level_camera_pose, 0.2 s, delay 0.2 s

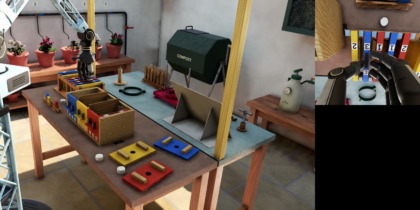R -415 654 1901, 0 100 0, -62 0 78, 12, tips 0 -19 176, 30 17 178, 0 17 178, -30 17 178. Base. Camera 832, 3 40 92, 100 -7 0
R396663725500600500438500578012t500500500i500500500m500500500r500500500 B500500500

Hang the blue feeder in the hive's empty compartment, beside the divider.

R396666725500600500438500578013i500500501m500499500
